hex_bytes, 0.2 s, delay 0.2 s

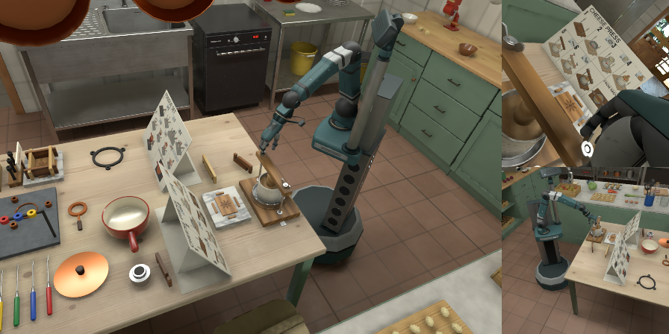R 157 982 1173, 0 100 1, -76 0 -65, 30, tips 15 14 124, 16 75 126, 6 44 74. Base. Camera 1201, 6 68 73, 100 -8 0

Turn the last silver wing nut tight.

75C75680880E7FC848A84800800800800800800800800800800800800
